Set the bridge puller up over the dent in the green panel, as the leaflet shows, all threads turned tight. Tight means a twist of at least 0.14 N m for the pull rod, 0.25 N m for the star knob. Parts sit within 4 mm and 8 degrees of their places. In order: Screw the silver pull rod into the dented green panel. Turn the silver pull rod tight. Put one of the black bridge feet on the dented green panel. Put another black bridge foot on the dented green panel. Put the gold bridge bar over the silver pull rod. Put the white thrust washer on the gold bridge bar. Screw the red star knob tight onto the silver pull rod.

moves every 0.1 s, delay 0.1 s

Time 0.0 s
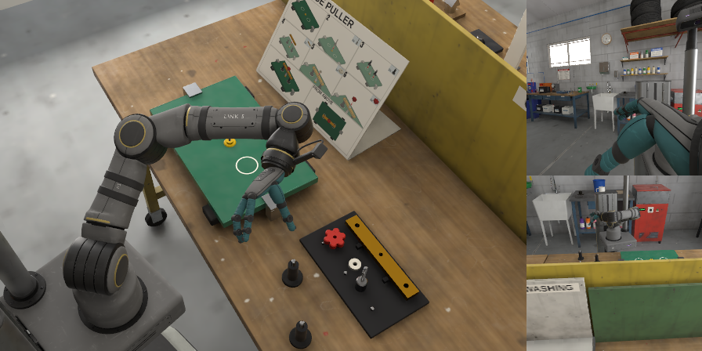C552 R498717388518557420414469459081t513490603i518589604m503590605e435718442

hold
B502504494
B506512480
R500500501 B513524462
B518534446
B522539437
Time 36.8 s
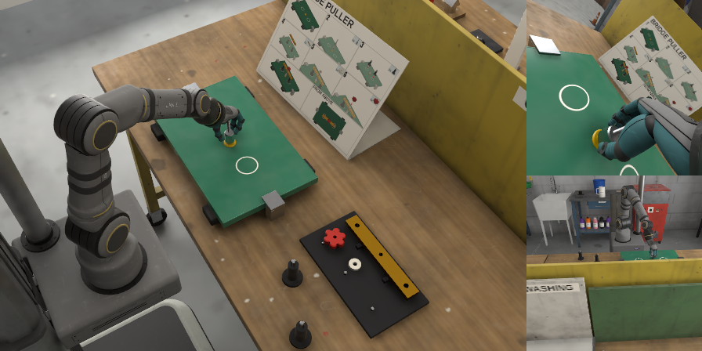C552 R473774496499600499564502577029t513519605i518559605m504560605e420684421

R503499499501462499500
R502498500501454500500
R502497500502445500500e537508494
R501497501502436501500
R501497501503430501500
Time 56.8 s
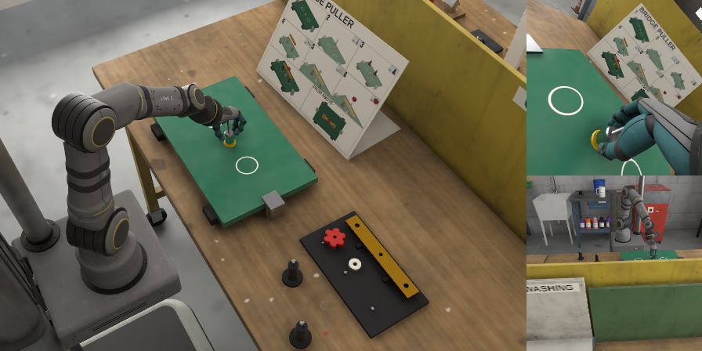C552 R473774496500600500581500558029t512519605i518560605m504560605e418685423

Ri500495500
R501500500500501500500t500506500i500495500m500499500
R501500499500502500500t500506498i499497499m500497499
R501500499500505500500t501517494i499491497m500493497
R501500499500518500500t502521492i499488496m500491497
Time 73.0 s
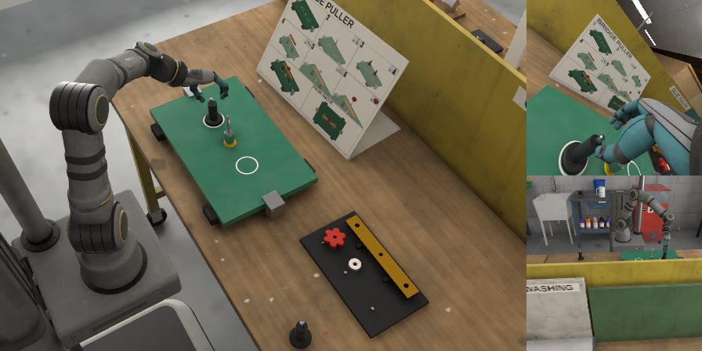C552 R464756513524597506596476511040t513513605i518566606m504566605e413687433

R545468458498521496500
R554475455498523496500t499500500
R558480453499523497500
R559485450499522498500
R558489448500521499500
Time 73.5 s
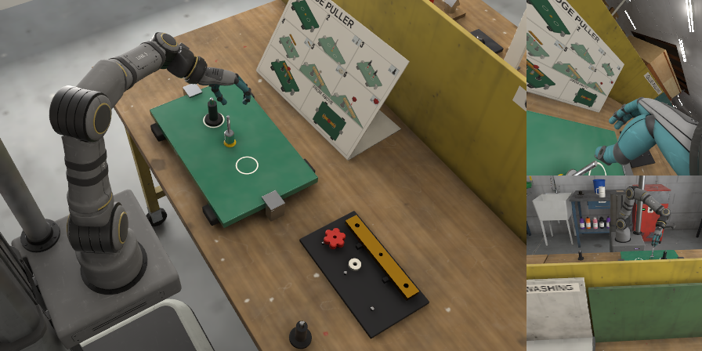C552 R483746496528596497595472485041t512513605i518566606m504566605e416686429

R556492445499520499500
R553494442499519499500
R550495439499518500500
R547496437499518500500
R544498435499518500500
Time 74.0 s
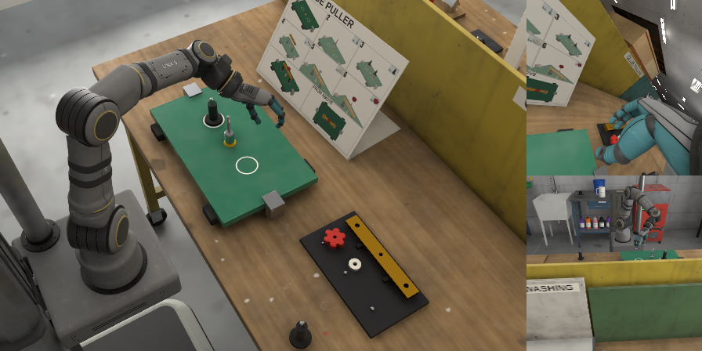C552 R502744475527596489588471463041t512513605i518566606m504566605e419686427

R541499433499517500500
R537500430500517500500
R533500428500516500500
R529501427500516500500
R526502426500516500500
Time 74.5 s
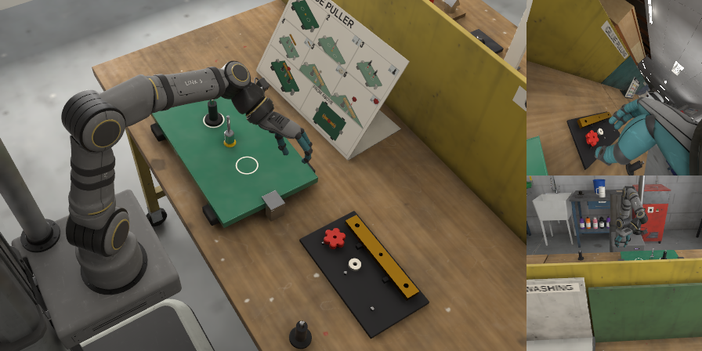C552 R516744449524596484578471445041t512513605i518566606m504566605e422685424

R522503425499517500500
R518504424500517500500
R514505423500517500500
R510506423500517500500
R506508422499518500500
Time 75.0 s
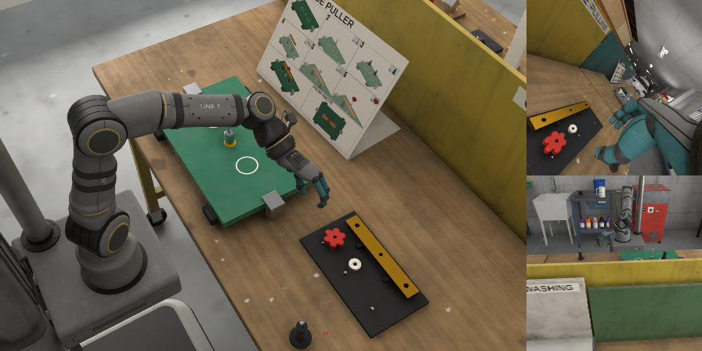C552 R523745421519596479564472429041t512513605i518566606m504566605e424685421

R502510423499518500500
R498512423500519500500
R495515424500519500500
R491518426500520500500
R489522429500520500500e516506507
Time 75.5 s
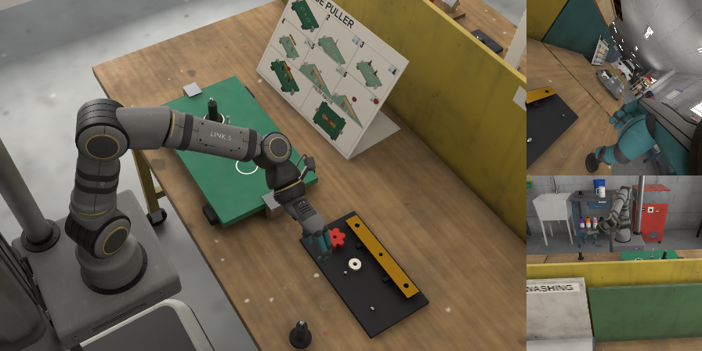C552 R522750392514596475546472416041t512513605i518566606m504566605e428686419

R487526437500520500500
R486529445500518500500
R487531457499515500500
R489530467499512500500
R493523479499508499500
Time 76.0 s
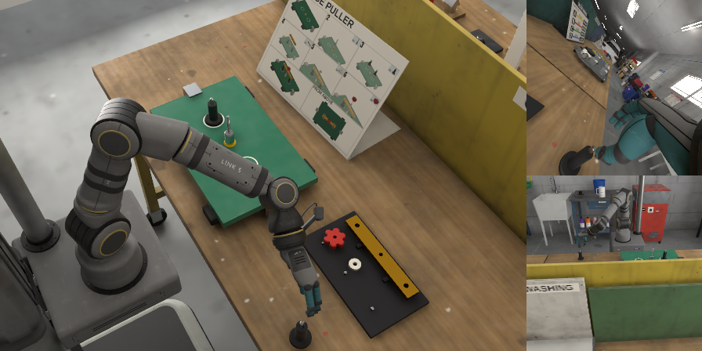C552 R517761372507596472526471408041t512513605i518566606m504566605e435689423

hold
hold
R500502499
hold
hold
